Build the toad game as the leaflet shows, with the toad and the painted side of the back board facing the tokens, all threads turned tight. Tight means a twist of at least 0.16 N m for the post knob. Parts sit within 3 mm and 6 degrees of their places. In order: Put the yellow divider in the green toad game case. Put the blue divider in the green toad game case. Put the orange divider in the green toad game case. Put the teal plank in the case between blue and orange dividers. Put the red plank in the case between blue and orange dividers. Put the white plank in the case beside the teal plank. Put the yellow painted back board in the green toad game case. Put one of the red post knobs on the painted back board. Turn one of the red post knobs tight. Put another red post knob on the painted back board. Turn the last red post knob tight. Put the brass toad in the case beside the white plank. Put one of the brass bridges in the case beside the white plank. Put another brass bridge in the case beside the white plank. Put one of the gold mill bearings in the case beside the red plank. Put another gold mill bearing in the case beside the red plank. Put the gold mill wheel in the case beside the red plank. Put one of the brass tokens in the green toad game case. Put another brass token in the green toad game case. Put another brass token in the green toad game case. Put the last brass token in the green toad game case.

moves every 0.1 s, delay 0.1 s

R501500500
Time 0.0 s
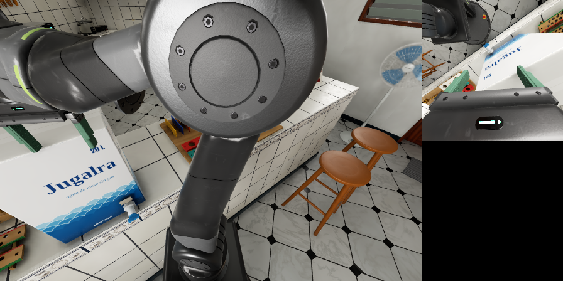C543 R418572319500600500401500489110e505513287 E494543

B500498502
B500493507
B500486514
B500478521
B501470527
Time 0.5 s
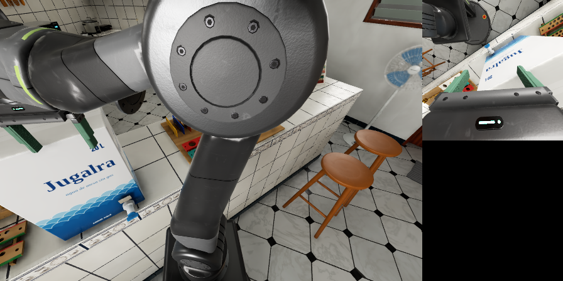C543 R419572319500600500401500489110e506513287 E494543

R502499501 B501463534
B501457540
B502452546
B503447551
B503442556
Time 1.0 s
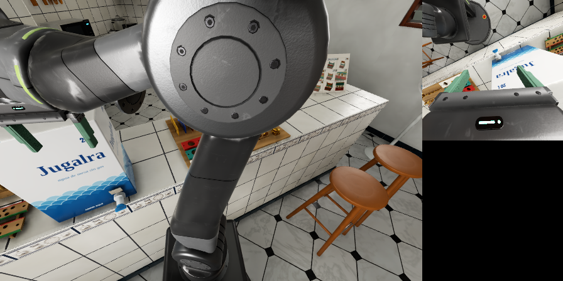C543 R418571319500600500401500489110e505513287 E494543

B503437559
B503434563
B504431566
B505429568
B505427569
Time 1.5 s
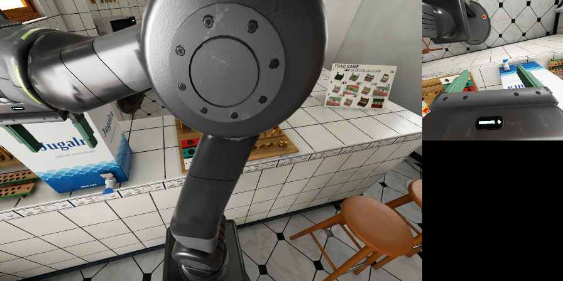C543 R418571320500600500401500489110e505512287 E494543

B505426570
R501500501 B504426570
B504427570
B504429568
B504431566
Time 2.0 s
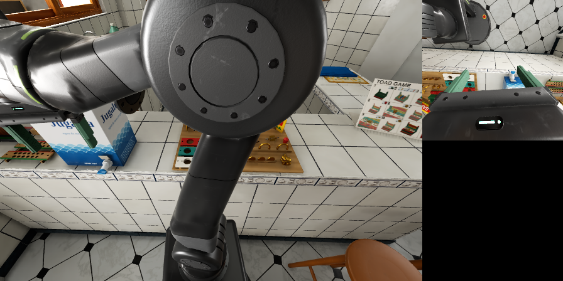C543 R418571319500600500401500489110e504512287 E494543

B504434563
B504438560
B503442555
B502447550
B502452545
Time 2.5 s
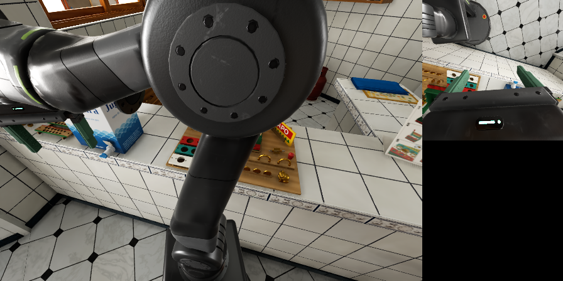C543 R418571319500600500401500489110e502513286 E494543

B502458540
B501465534
B500472527
B500478521
B500485514
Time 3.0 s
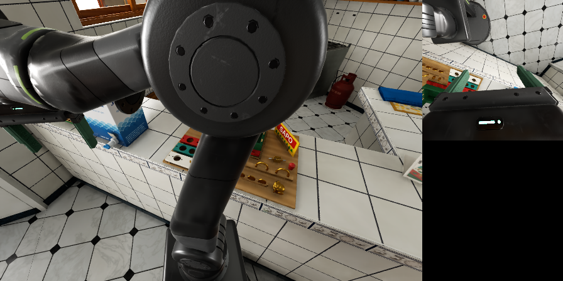C543 R418571319500600500401500489110e504513287 E494543

B500493507
hold
hold
hold
hold
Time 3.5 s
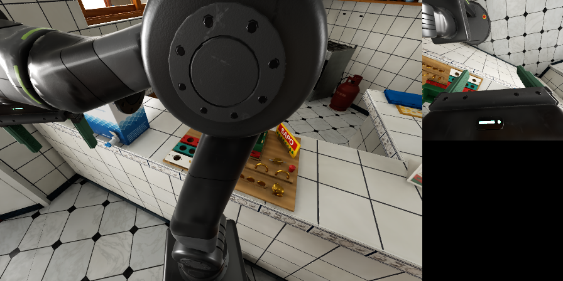C543 R418572319500600500401500489110e505513287 E494543

hold
E488500
E462499
E432498
E412497
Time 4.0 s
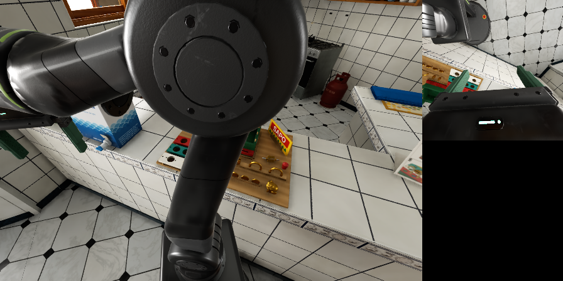C543 R408572309500600500403500477110e498513287 E487543

E414497
E436498
hold
hold
hold
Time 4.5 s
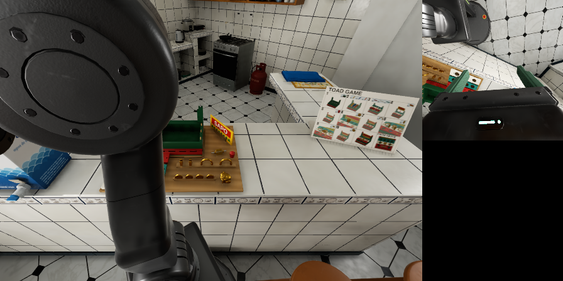C542 R389572276500600500415500448110e481513283 E469542

hold
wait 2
R501499511500500500460
R502498524500501500460
R502501540500503500460
R501505552500504500460
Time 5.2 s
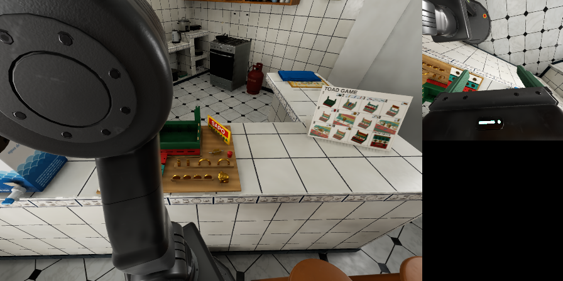C542 R389571280500600500415500448102e481513283 E468542

R500511559500504500460
R499515561500505500464
R497519561501506500500
R496521560501506500500
R495523559501506500500
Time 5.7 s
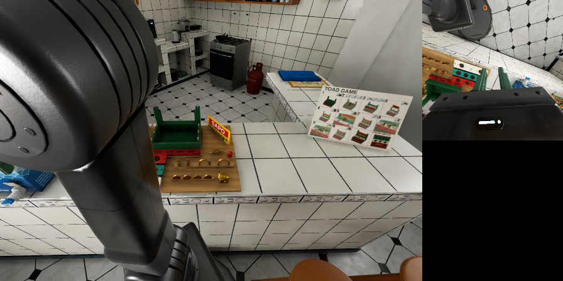C542 R388579312500600499410500456026e472512280 E468542

R494525558501506500500
R494527557501506500500
R494529556501506500500
R494530556501507500500
R494531555501507500500
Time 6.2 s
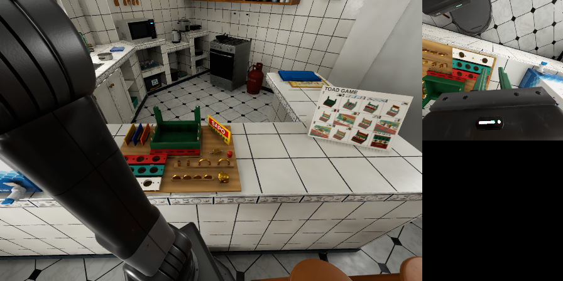C542 R385593342500600499406500467026e454514289 E468542

R494532555501506500500
R494532554501506500500
R494532554501506500500
R495533553501506500500
R496533553501506501500
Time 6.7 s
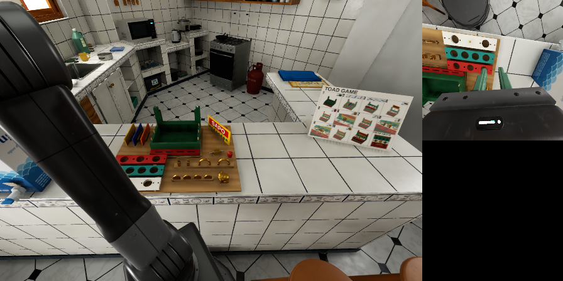C542 R382610371500600499403500478026e437521307 E468542

R496533553501506501500
R497533553501506500500
R498533552501505500500
R499532552501505500500
R500532553501505500500
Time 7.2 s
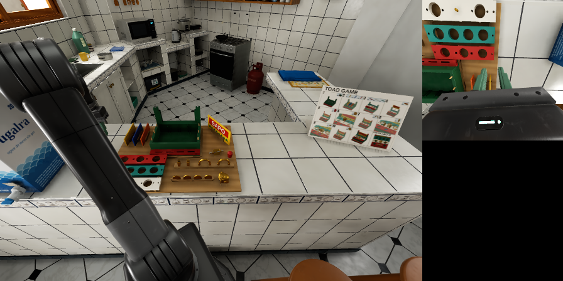C542 R380628399500600500401500488026e425536329 E468542

R501532553500504500500
R501531553500504501500
R502530551501504501500
R504528547501503500500
R504522538501502500500
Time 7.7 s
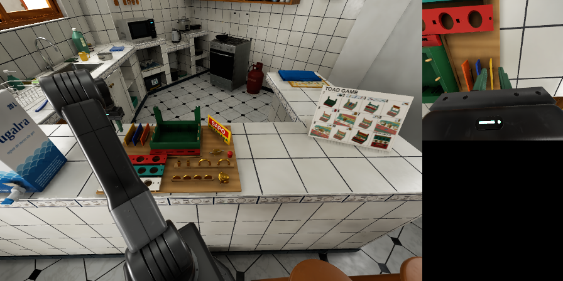C542 R380643424500600499400500495026e420553346 E468542

R503516528501502500500
R502510516
R501506507
hold
R501500500
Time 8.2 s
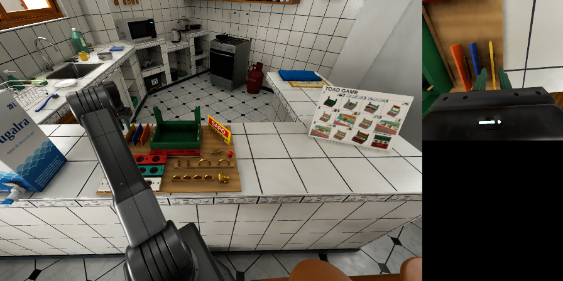C542 R382651438500600500400500498026e418566356 E468542

hold
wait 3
R500498498
hold
R501498498
hold
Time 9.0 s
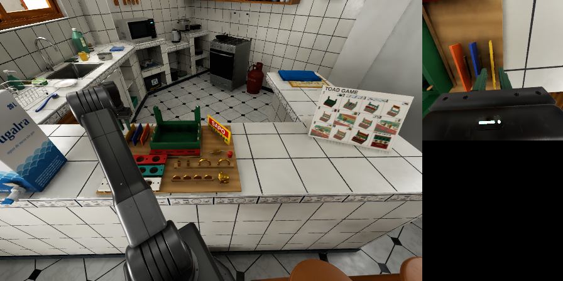C542 R382651438500600500400500498026e418566356 E468542

hold
hold
R501507499
R501514499
R501518499
R500517499500500501500
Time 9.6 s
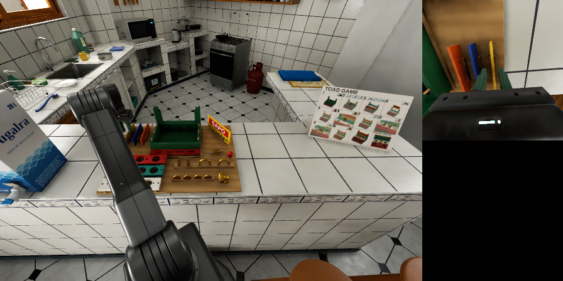C542 R382656438500600500400500498026e417567357 E468542

R500514499
R501510499
R501505499
hold
hold
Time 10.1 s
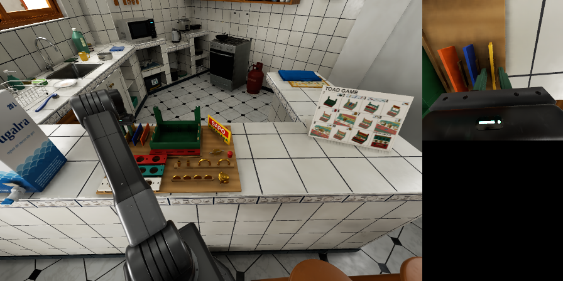C542 R382661438500600500400500498026e417569358 E468542

R500498499500500500474
hold
hold
hold
hold
hold
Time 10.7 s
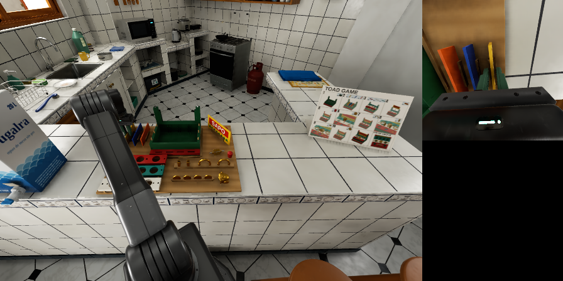C542 R382661438500600500400500498005e417569358 E468542

hold
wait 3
R501492499
R501483499
R503476498
R508473496
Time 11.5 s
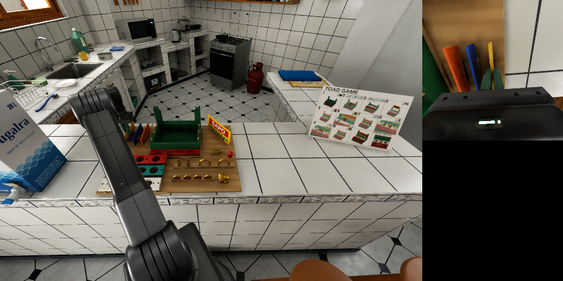C542 R382656437500600500400500498005e417568357 E468542

R522467490
R537462485
R550465482
R557473482
R561482484
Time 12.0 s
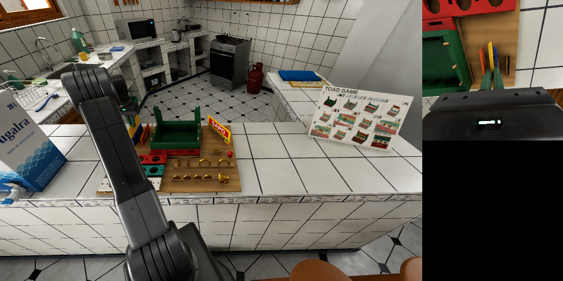C542 R402639431499600500400499498005e431547348 E468542

R564488487
R564495491
R561501495
R548508499
R533512502
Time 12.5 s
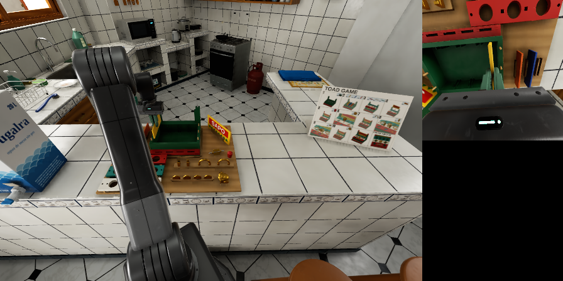C542 R433637427499600500400499498005e446538345 E468542

R517512502
R507508501
R501504499
hold
R500499499
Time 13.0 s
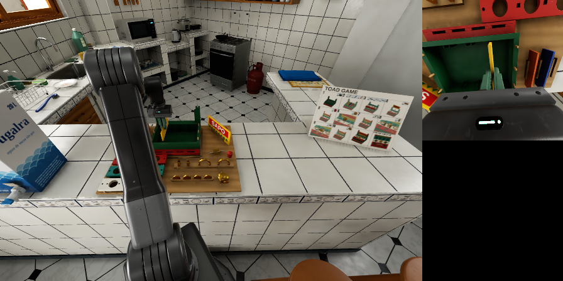C542 R438641428500600500400500498005e448539347 E468542

hold
R500499499
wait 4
R500501498
R499503497
R499504498
R500504499
R500504499
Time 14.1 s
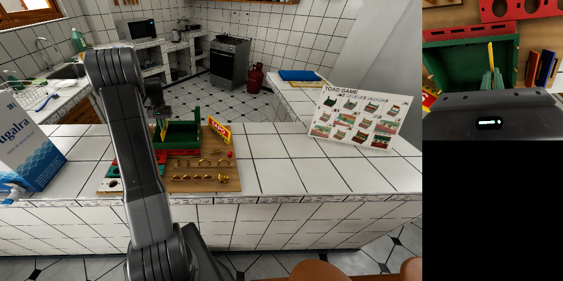C542 R438643428500600500400500498005e448539347 E468542

R500504498
hold
hold
hold
hold
R500510499
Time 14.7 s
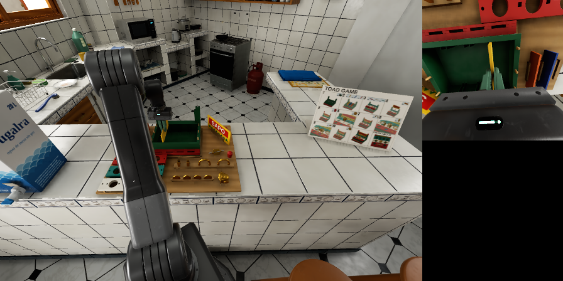C542 R438645427500600500400500498005e447540348 E468542

R500520499
R500526499
R500524499
R500518499501500500500
R500511499
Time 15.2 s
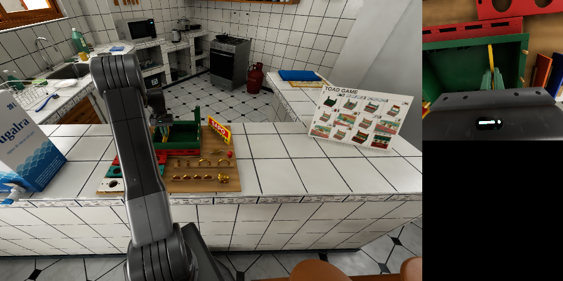C542 R438656428500600500400500498005e446544352 E468542

R500505498
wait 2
R500500499500500500513
hold
R500499499
hold
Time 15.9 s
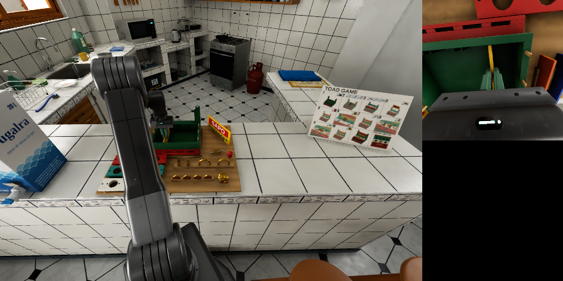C542 R438657428500600500400500498006e446544353 E468542

hold
hold
hold
hold
hold
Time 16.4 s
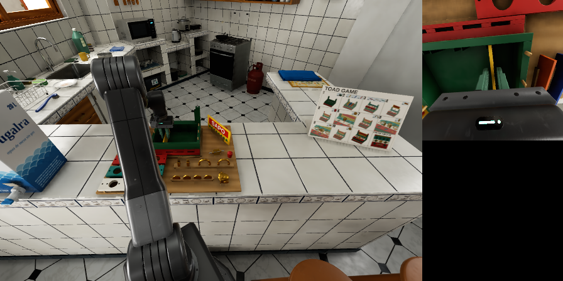C542 R438657428500600500400500498018e446544352 E468542

hold
hold
R500489499
R498479499500500500508
R489471501
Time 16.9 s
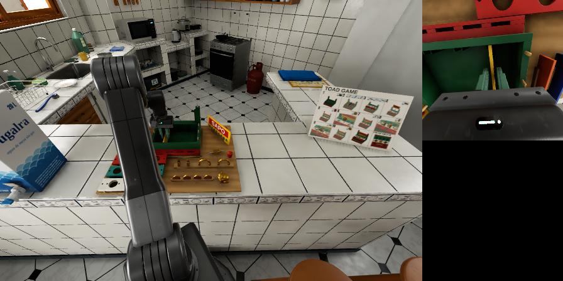C542 R438654428500600500400500498018e446543351 E468542

R477470504
R460474508
R448482510
R441492512
R441501512
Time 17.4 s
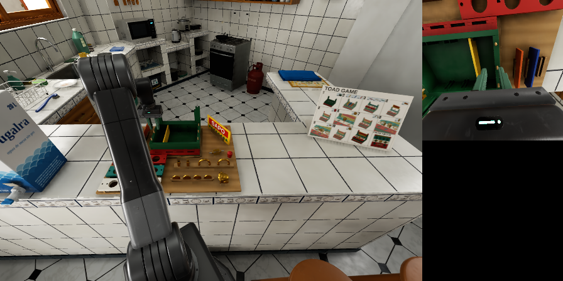C542 R419642432500600500400500498026e437546350 E468542

R445511512
R452517510
R465521507
R478520504
R490514502
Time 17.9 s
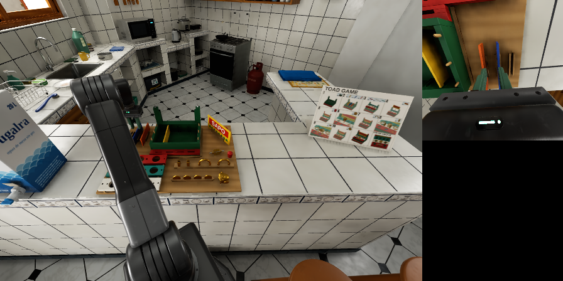C542 R396649437500600500400500498026e426558355 E468542

R497507501
R500502500
R500501499500500500500
hold
hold
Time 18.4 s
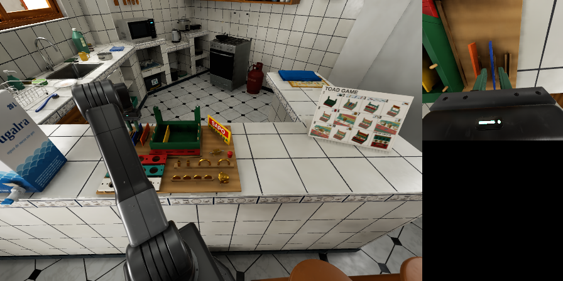C542 R393653438500600500400500498026e423561357 E468542

R501504499
R501510499
R501514499
R501514499
R501510499
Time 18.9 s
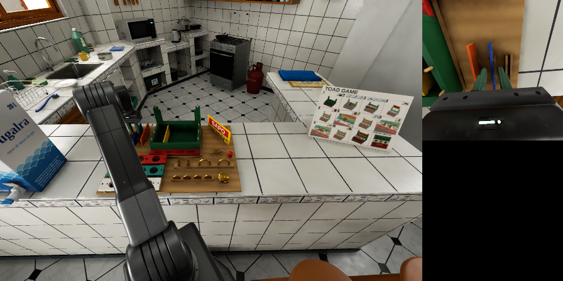C542 R393658438500600500400500498026e423563358 E468542

R500506499
R500503499
hold
hold
R501499499500500500474
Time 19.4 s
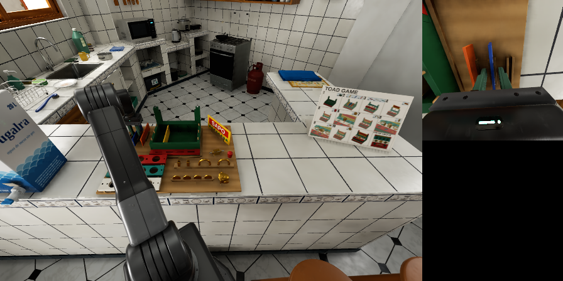C542 R393661438500600500400500498026e422564358 E468542

hold
hold
R500499499
hold
hold
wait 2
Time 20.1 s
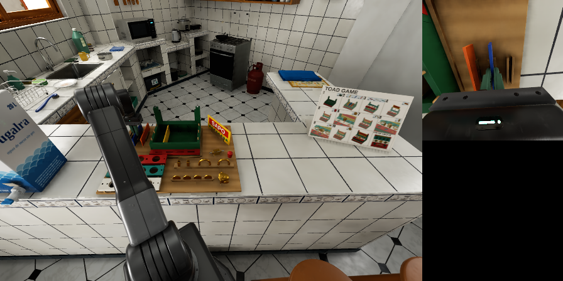C542 R393661438500600500400500498005e422564358 E468542

R500492499
R501484499
R502478498
R505476496
R516471490
R529465484
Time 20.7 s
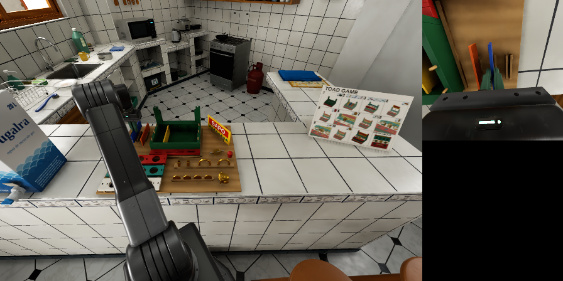C542 R394653437500600500400500498005e424560356 E468542

R541464480
R548468479
R553475481
R557481484
R560489489
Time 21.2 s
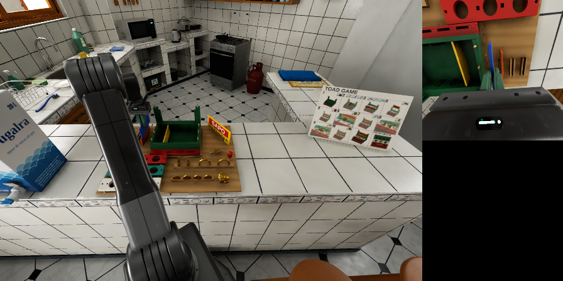C542 R415637428500600500400500498005e438542346 E468542

R560496493
R557504498
R552510503
R540514505
R527514505
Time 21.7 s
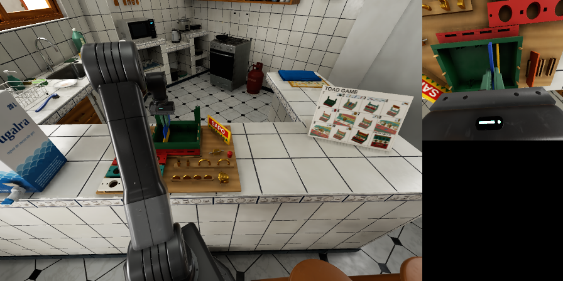C542 R445636426499600500400499498005e452535344 E468542

R514510503
R506506501
hold
R500500499
hold
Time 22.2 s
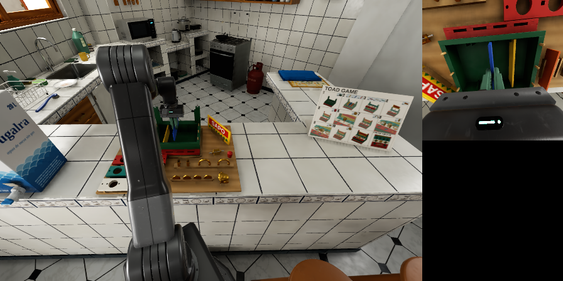C542 R453641428500600500400500498005e455537347 E468542

hold
hold
hold
R499499498
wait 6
R500501499
R500503499
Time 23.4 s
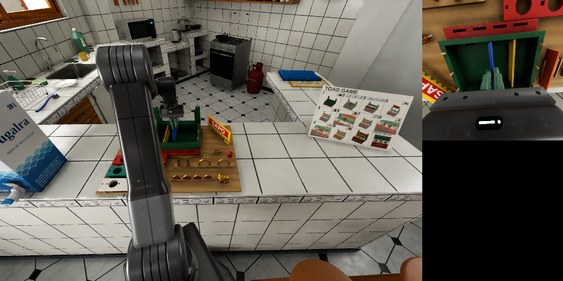C542 R453641428500600500400500498005e455538347 E468542

R500504498
R500504498
R500504499
R500504499
hold
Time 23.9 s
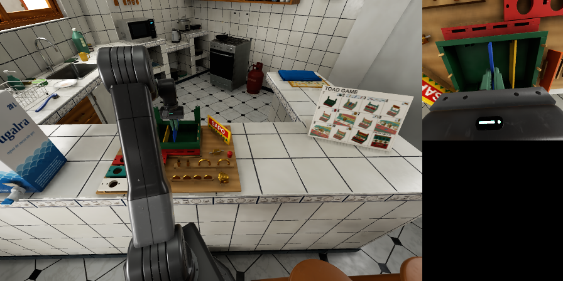C542 R453644428500600500400500498005e454538348 E468542

hold
hold
R499510499
R499520499
R500526499
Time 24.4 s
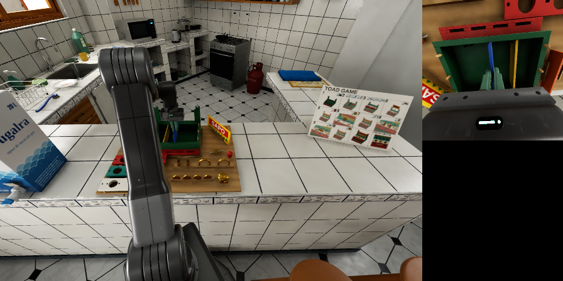C542 R452649428500600500400500498005e454540350 E468542

R500524499
R500518498
R500511498
R500505499
hold
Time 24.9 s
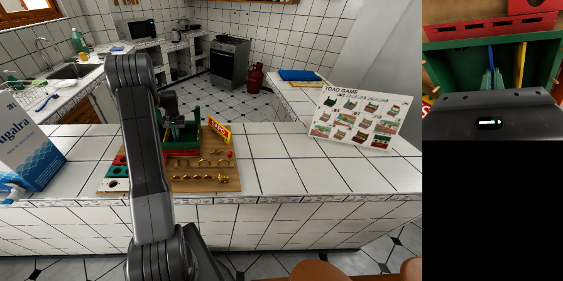C542 R453657428500600500400500498005e453543353 E468542

hold
R500500499500500500513
R500499499
hold
hold
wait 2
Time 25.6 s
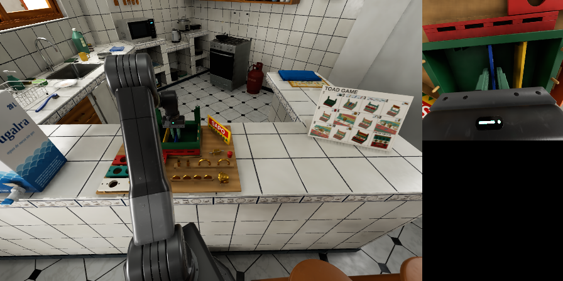C542 R453657428500600500400500498018e453543353 E468542

hold
hold
hold
hold
hold
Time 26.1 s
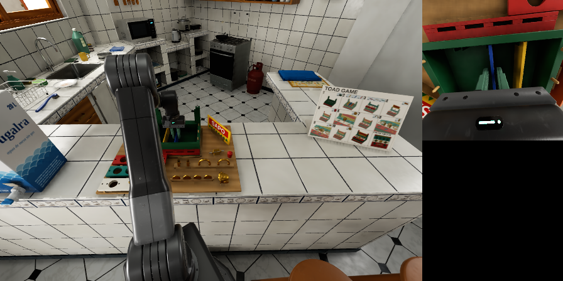C542 R453657428500600500400500498018e453543353 E468542

hold
hold
hold
hold
R500489498
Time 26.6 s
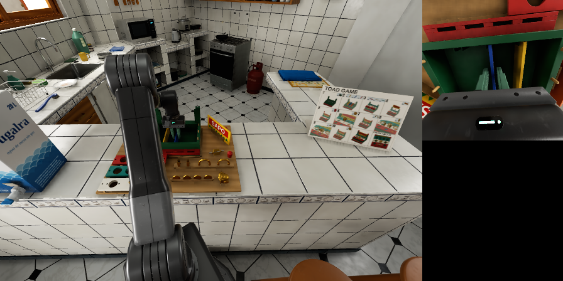C542 R453657428500600500400500498018e453543353 E468542

R498478499501500500508
R488471501
R475471504500500500500
R457476508
R445481511
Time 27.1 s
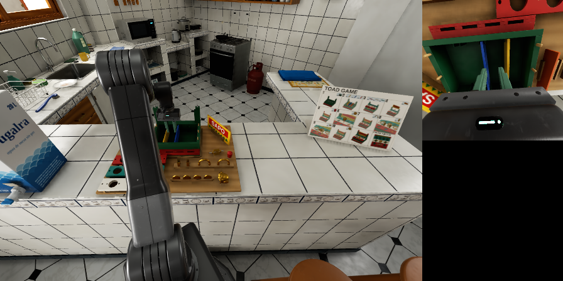C542 R442645430500600500400500498026e449541349 E468542

R438490512
R438498512
R440508511
R446516510
R460521507
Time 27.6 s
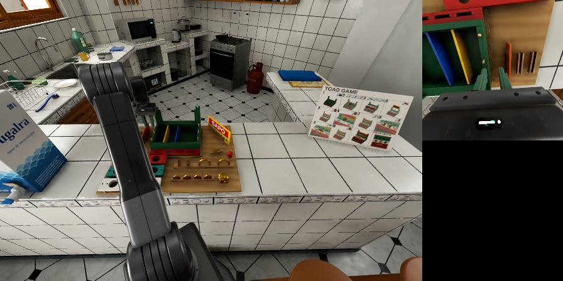C542 R411646437500600500400500498026e434551354 E468542

R474522504
R488516502
R495509500
hold
hold
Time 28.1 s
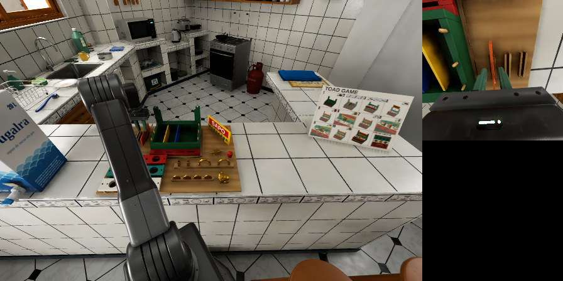C542 R404653438500600500400500498026e429557357 E468542

R501499499
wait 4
R501499499
hold
hold
hold
R500505500
R500511500
R500514499
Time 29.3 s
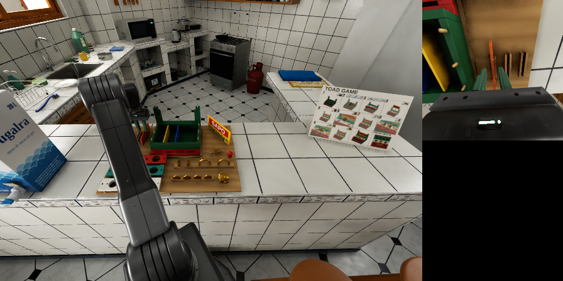C542 R404654438500600500400500498026e429557357 E468542

R500513499
R500511499
R501508499
hold
hold
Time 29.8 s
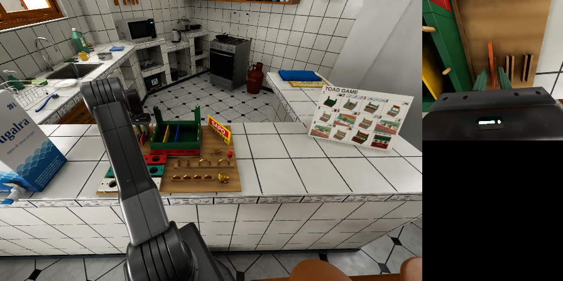C542 R404661438500600500400500498026e428560359 E468542

hold
R500499499500500500474
hold
hold
hold
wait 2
